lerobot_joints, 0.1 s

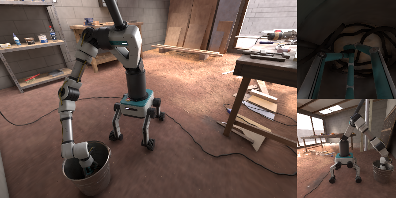R joints 70 18 -83 43 -126 56 153, 573 -160 56, -8 -13 -99, 42 89 -16, 16, tips 0 12 194, 10 -9 194, 18 5 188. Torso joints 17. Base. Camera 980 438 1009, -81 -28 -52, -31 95 -3
{"j1.pos": 69.8, "j2.pos": 18.4, "j3.pos": -83.1, "j4.pos": 43.3, "j5.pos": -126.4, "j6.pos": 56.3, "j7.pos": 152.7, "grip.pos": 9, "thumb_x.pos": 0.0, "thumb_y.pos": 11.8, "thumb_z.pos": 193.5, "index_x.pos": 10.1, "index_y.pos": -8.7, "index_z.pos": 194.3, "middle_x.pos": 17.6, "middle_y.pos": 5.2, "middle_z.pos": 188.4, "t1.pos": 16.6, "forward.pos": 0.0, "left.pos": 0.0, "turn_left.pos": 0.0}

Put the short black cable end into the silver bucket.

{"j1.pos": 69.9, "j2.pos": 18.4, "j3.pos": -83.1, "j4.pos": 43.4, "j5.pos": -126.3, "j6.pos": 56.3, "j7.pos": 152.6, "grip.pos": 28, "thumb_x.pos": 0.0, "thumb_y.pos": 31.0, "thumb_z.pos": 183.1, "index_x.pos": -28.9, "index_y.pos": -16.8, "index_z.pos": 177.3, "middle_x.pos": 24.7, "middle_y.pos": -13.9, "middle_z.pos": 180.4, "t1.pos": 16.5, "forward.pos": 0.1, "left.pos": 0.1, "turn_left.pos": 0.0}
